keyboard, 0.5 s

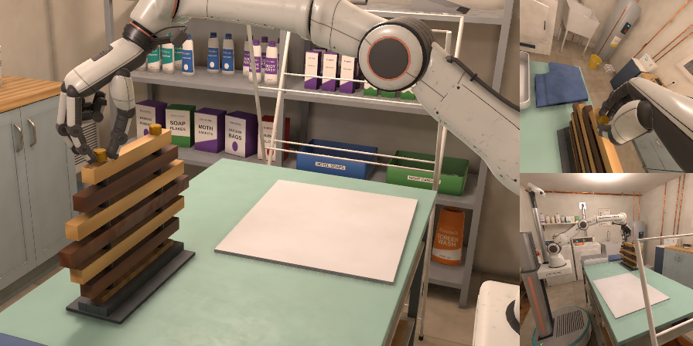R -269 352 1062, 0 100 0, -92 0 -39, 17, tips 21 48 176, 33 87 178, 9 86 178, -14 57 94, -30 55 84. Base. Camera 664, 1 34 94, 100 -2 0

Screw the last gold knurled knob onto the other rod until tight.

> r1 s1 e27 x17 thumb 1 5 -2 index -1 -2 0 middle 0 -2 -1 ring 0 0 -8 little 1 1 -6
